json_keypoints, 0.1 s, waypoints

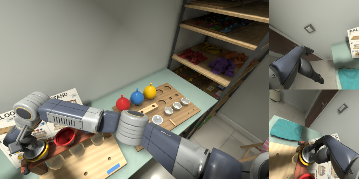R 341 373 1060, -1 1 -100, -8 100 1, 7, tips 15 36 124, 24 59 126, 5 56 124, -10 43 56, -22 42 51. L 162 684 1244, 0 -1 -100, -60 -80 0, 96, tips 15 12 123, 21 -106 124, 4 -106 125, -13 -107 122, -28 -104 102. Base. Camera 114 -7 1547, 71 -10 -70, -13 -99 0
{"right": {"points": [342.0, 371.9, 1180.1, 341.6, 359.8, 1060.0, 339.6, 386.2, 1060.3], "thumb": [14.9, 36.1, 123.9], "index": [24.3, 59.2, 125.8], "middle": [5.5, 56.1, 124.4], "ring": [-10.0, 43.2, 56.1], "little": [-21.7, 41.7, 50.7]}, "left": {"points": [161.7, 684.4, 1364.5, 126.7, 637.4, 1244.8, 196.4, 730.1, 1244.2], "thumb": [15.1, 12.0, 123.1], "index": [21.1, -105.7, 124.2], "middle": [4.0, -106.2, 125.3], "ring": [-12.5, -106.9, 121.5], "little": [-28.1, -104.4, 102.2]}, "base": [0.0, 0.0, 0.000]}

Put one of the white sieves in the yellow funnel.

{"right": {"points": [340.7, 373.2, 1171.6, 341.5, 362.9, 1051.6, 340.0, 382.8, 1051.5], "thumb": [17.6, 48.3, 119.9], "index": [22.0, 48.5, 121.8], "middle": [5.5, 52.9, 123.1], "ring": [-10.1, 43.5, 55.9], "little": [-21.3, 41.7, 50.7]}, "left": {"points": [161.1, 684.9, 1364.4, 126.5, 637.7, 1244.6, 196.3, 730.3, 1244.1]}, "base": [-0.1, 0.0, -0.001]}
